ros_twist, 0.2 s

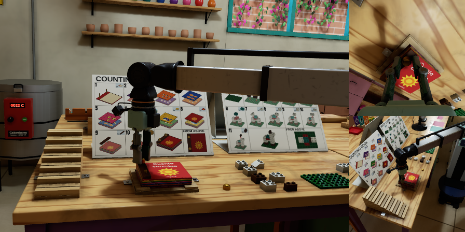R 739 -487 922, 0 0 -100, -69 -72 0, 27. Camera 870 413 1202, -23 -96 -17, -97 23 5

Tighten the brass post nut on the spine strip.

twist: {linear: {x: 0.000, y: 0.000, z: 0.000}, angular: {x: 0.00, y: 0.00, z: 0.01}}
gripper: {position: 0.009}
